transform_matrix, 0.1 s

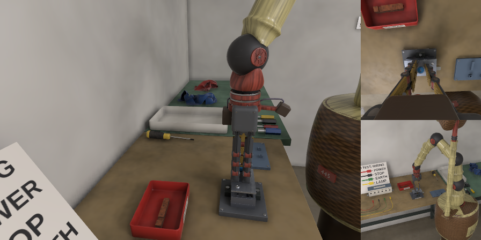R 502 22 86, 0 0 -100, -46 -89 0, 24. Camera 753 448 412, -22 -91 -36, -97 25 -4
matrix: 0.888 -0.460 -0.004 0.502 -0.460 -0.888 0.000 0.022 -0.004 0.002 -1.000 0.086; gripper: 0.024

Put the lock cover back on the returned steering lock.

matrix: 0.888 -0.460 -0.004 0.502 -0.460 -0.888 0.000 0.021 -0.003 0.001 -1.000 0.080; gripper: 0.000
